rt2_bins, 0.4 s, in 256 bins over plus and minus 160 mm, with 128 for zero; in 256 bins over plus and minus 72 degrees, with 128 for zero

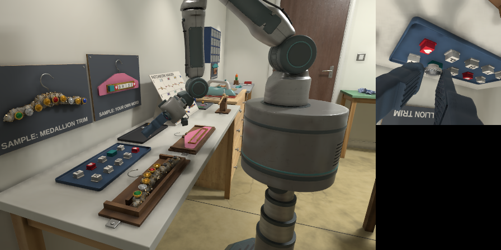R 398 368 86, 47 59 -66, -69 71 15, 19. Base. Camera -224 865 350, 62 -73 -29, -76 -65 0

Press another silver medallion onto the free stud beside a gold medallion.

0 60 159 128 128 129 137 255 128 128 128
